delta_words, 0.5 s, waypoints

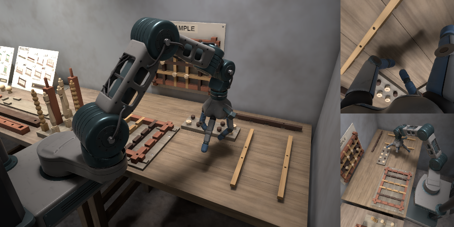R 154 531 782, -2 100 0, -90 -2 44, 22, tips 0 -20 157, 124 0 138, 0 21 157, -124 0 138. Base. Camera 1410, -1 48 87, 100 3 0

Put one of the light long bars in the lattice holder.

R right 102 down 17 near 39 tipright 1 close 1t500500500i500500500m500500500r500500500 B500500500
